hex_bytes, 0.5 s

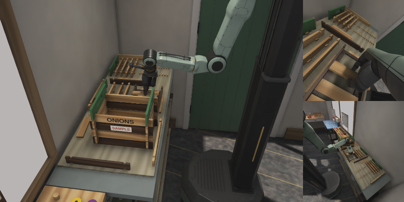R -38 856 1295, -11 97 -23, 16 24 96, 16, tips 20 32 148, 20 81 150, 8 52 79, -13 46 71. Base. Camera 948, 0 58 81, 100 1 0

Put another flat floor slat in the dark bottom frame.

7FD75482B80A7FF7FDFD6800800800800800800800800800800800800800800800
